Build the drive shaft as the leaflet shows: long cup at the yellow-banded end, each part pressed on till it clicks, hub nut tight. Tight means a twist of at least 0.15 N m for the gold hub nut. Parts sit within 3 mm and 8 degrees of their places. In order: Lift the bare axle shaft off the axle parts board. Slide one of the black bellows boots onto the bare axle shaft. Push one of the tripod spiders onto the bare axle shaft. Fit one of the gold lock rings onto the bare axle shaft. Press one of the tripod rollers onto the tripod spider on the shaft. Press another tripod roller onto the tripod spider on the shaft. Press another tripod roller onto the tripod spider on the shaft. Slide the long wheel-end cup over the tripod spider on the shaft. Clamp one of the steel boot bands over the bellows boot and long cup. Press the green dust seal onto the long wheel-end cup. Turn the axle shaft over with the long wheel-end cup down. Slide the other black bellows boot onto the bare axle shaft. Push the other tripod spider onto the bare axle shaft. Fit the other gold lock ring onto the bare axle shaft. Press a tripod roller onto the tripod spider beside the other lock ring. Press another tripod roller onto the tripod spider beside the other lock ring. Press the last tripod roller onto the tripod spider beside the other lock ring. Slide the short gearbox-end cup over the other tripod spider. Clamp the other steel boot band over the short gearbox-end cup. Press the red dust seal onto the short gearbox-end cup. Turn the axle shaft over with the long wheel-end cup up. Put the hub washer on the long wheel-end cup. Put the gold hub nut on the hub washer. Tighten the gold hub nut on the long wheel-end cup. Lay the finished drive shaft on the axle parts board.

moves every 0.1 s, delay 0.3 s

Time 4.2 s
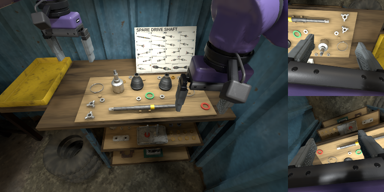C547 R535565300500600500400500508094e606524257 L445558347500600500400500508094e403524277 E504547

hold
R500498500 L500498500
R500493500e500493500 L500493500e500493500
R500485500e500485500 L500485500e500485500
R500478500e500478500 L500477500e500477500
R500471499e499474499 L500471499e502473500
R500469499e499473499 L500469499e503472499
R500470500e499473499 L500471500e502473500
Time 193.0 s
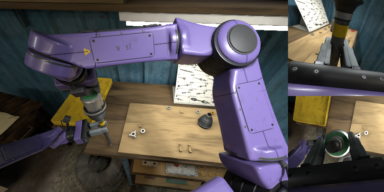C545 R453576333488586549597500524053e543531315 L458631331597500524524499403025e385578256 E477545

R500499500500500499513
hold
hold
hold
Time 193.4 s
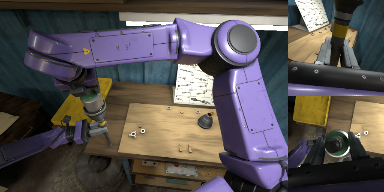C545 R453576333488586550597500524057e543531315 L458631331597500524524500403025e385578256 E477545

R501500499
R502498496
R504493487
R507487475500499500500
R508478473501497502528
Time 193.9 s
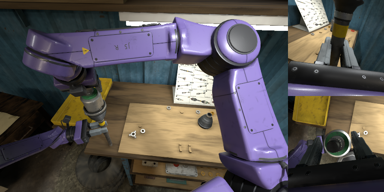C545 R453575333488586550597500524066e543531315 L458631331597500524524500403025e385578256 E477545

R509468483503492505500
R508457503506486510500
R507447524508479514500
R507441537511475517500
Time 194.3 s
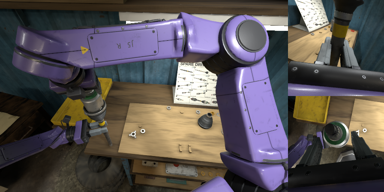C545 R455571326487586550597500525070e545528313 L458631331597500524524499403025e385578256 E477545

R506439541514472519500
R505442536518470520500
R504446530521469522500
R503454523523469523500
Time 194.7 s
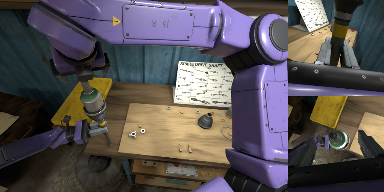C545 R457554331464578552588511546094e559529314 L458631331597500524524500403025e385578256 E477545

R502463517525470524500
R500476511526471525500
R498489503526473526500
R496507496525474528500
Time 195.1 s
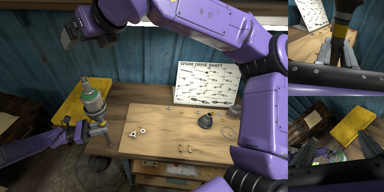C545 R459535342429552547562515577094e575540319 L458631331597500524524500403025e385578256 E477545

R496525487523476529500
R498543481519479529500
R500557474513482528500
R504565471507485525500
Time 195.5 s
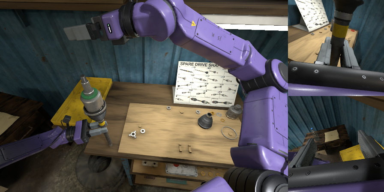C545 R459529344405514529529501596094e586558322 L457631331597500524524500403025e385578256 E477545

R507571470501486520500
R512573474497488516500
R516574479494490511500
R521574488493491507500
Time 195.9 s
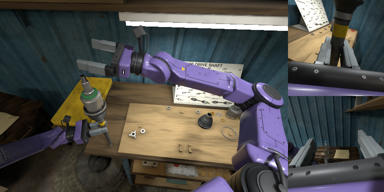C545 R459546336402479507509488599094e593578320 L458631331597500524524499403025e385578256 E477545

R525573498493493502500
R520564505493494498500
R509549507495496496500
R492528505496497497500
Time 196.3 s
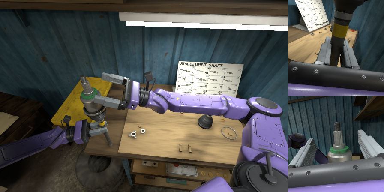C545 R465571329407464497500493600094e598588316 L458631331597500524524500403025e385578256 E477545

R475508502
R465495499499499499500
R463489498
R468489498
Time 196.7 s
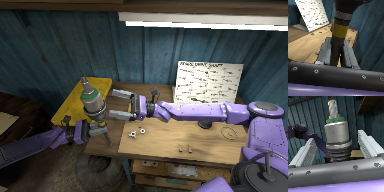C545 R469589331406466495494500600094e600590314 L457631331597500524524500403025e384578256 E477545

R474491498
R481493499
R488496499
R493498500
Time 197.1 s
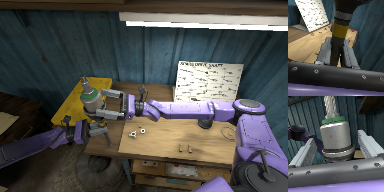C545 R457587331406466494493500600094e591593320 L458631331597500524524500403025e385578256 E477545

hold
R499500501500500500460
R500500501500500500460
R500500500500500500460
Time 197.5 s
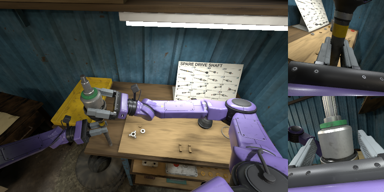C545 R452585330406466494493500600094e586594322 L458631331597500524524500403025e385578256 E477545

R500500500500500500490
R500500500500500500490
R500500501500500500490
hold
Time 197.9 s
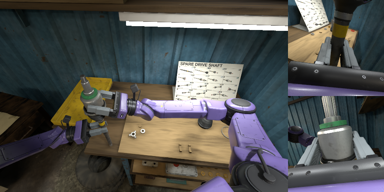C545 R452585330406466494493500600069e586594322 L458631331597500524524500403025e385578256 E477545

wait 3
R500500500
hold
hold
R500498500 L499499501
R500495500 L499495501
R500487500 L499488501501500500500
R501478498502500501500 L499479502502500501500
R503471491508500503500 L500471503508500501500
R506471483513500504500 L502470504513500502500
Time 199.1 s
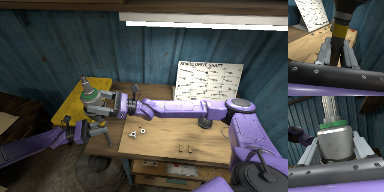C545 R452585330406466494493501600069e586594322 L458631331597500524524499403025e385578255 E477545

R508475478518500506500 L502472507518500503500
R508477477520500507500 L501473510521500504500
R508481478522500507500 L501475512522500505500
R508485477522499507500 L501476512522500504500
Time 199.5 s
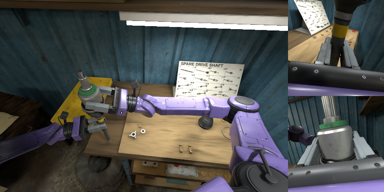C545 R453578328406467492493494600069e588591321 L457624332597501524524507403025e384574253 E477545

R509489476523499507500 L501477511522500504500
R509491476523499507500 L501477510523500505500
R509493477523499507500 L501477509523500505500
R508496478522499507500 L500478508522500505500
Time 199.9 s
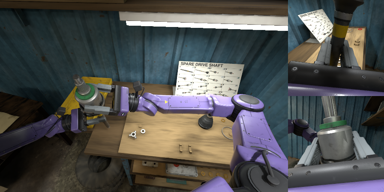C545 R455572321408464483495468595069e590589321 L457616337597500524523533408025e385572254 E477545

R507499480522499507500 L500478508522500505500
R507501480522499507500 L500478508522501505500
R507503481522499507500 L501477507522501505500
R507504482522499507500 L501477506522501505500
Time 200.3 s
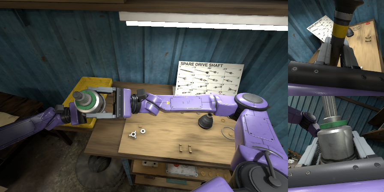C545 R458571314411464472497443582069e591587320 L457609341597500525520558421025e385571255 E477545

R506506483522499507500 L501477505522500505500
R505508485522499507500 L501478504522500505500
R505510486522499507500 L501478504522500505500
R504512488522499507500 L501479504522500505500
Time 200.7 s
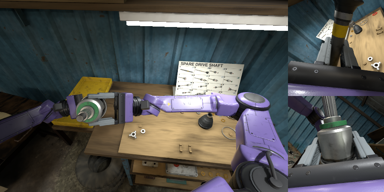C545 R460573308414467462502422563069e592586320 L457602345597500524515579441025e386569255 E477545

R504516489522499507500 L501483502522500505500
R503520491522499506500 L501486501522500505500
R502524492522499506500e498509500 L501489500522500505500
R501526494522500506500e497510500 L501491499522501505500
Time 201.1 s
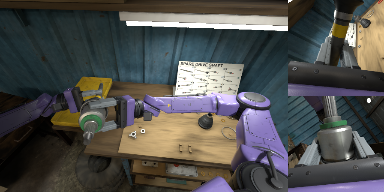C545 R462578304416473453508408539069e592585320 L457595347597500525509593465025e386568255 E477545

R501530495522500507500e495509501 L501494498522501505500
R501533497522499507500 L501498497522500505500
R501536498522499507500 L501500496522500505500
R500537500522499506500 L501502495522500505500
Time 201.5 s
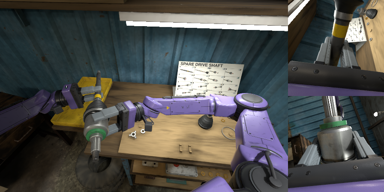C545 R463588302418482446514402512069e591588320 L457592348597500525502600492025e386568255 E477545

R499538501522500506500 L501503494522501505500
R498537503522500506500 L501503493522501505500
R498537505522499506500 L501503492522501505500
R498535506522499506500 L501503491522500506500
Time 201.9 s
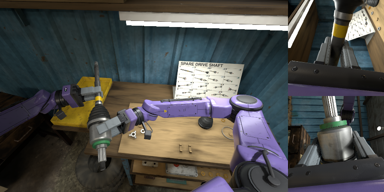C545 R463601303419491442521404485069e589590321 L457592348597500525495598520025e385570255 E477545

R497534508522499506500 L501503490522500506500
R497533509522499506500 L501503489522501506500
R496531510522500506500 L501503489522501506500
R496530511522500506500 L502503488522501506500
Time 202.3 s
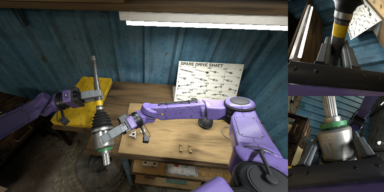C545 R462615305419502441528413459069e586593322 L457594346597499525489588546025e384572253 E477545

R495528513522500506500 L501503487522501505500
R495526514522500506500e491511500 L501503487522501506500
R494524515522499506500 L501503486522500506500
R494522516522499506500 L501503485522500506500
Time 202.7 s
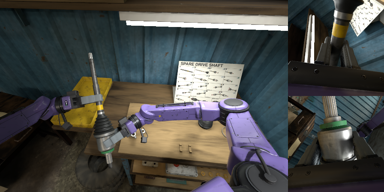C545 R460628310419512443533430437069e583595322 L457596343597500525483571568025e382575251 E477545

R494519517523500506500 L502503485523500506500
R494517518522500506500 L502503485522501506500
R493514518522500506500 L502504485522501506500
R493512519522500506500 L501504484522500506500
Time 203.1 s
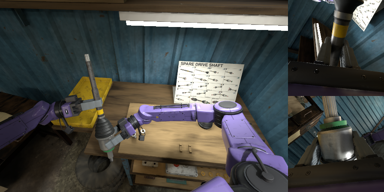C545 R458638316418522447538452421069e579599322 L457599339597500525478548585025e380577247 E477545

R493510518521500506500 L501504484522500505500
R494507517520500506500 L501504485520500505500
R495506512515500505500 L501504488515501504500
R498506507509500503500 L501506492509501503500
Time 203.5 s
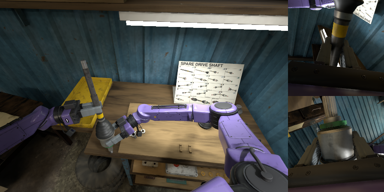C545 R455646323416530455540479411069e576601323 L458601334597500525476522595025e378580243 E477545

R500506502504500502500 L502507495505501501500
R501506500 L502507497
R501504498 L502505497
R501501498 L501502497
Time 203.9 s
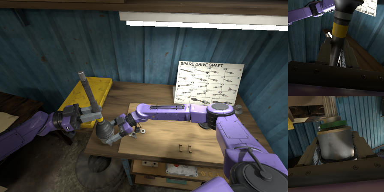C545 R453650329415535461541499409069e574602323 L458604331597499525475501597025e377583240 E477545

hold
R501500498 L500501498500500500500
hold
hold
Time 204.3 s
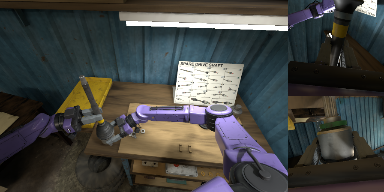C545 R452652329414535462541501409069e573604323 L458606331597499525475499597025e377584241 E477545

hold
R501497500500500500500
hold
hold
hold
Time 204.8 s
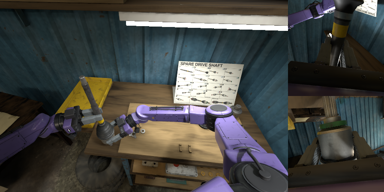C545 R452652330414535462541501409069e573604323 L458606331597499525475499597025e376584241 E477545

L501501499
hold
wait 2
R501497499500500500525
R501499499
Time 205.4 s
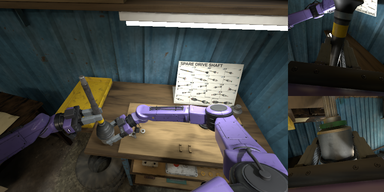C545 R452652330414535462541501409069e574604323 L458606331597499525475499597025e377584241 E477545

hold
R501503499
R500502500
R502502501
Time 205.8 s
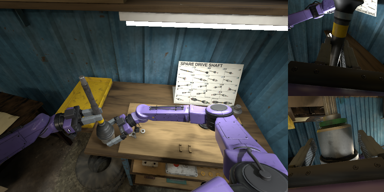C545 R452651330414535462541501409094e573603323 L458606331597499525475499597025e376584241 E477545

R506503502
R516502506
R529501512
R540500517499500500500
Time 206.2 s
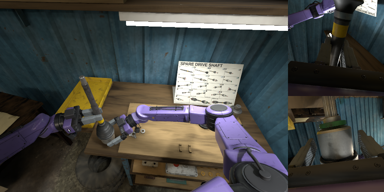C545 R453652330414535462541501409094e574604323 L458606331597499525475499597025e377584241 E477545

R546501519497500500468
R548502516491504497500
R549504512482509492500
R550506505474513488500
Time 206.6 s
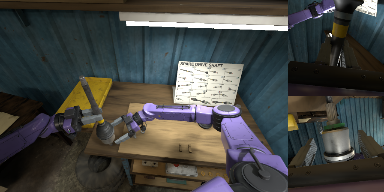C545 R463652334414535462541500409093e579603322 L458606331597499525475499597025e376584241 E477545

R551508502467516486500
R551508500464519485500
R551508500462521485500e534486479
R551506501463522486500
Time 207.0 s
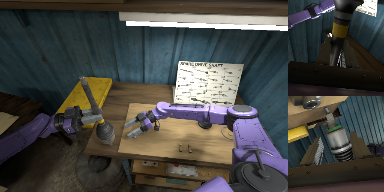C545 R480654338413535464529476407062e590599318 L458606331597499525475499597025e376584241 E477545

R551505501463523488500
R551503501463524489500
R551502502463525491500
R552501503464525492500
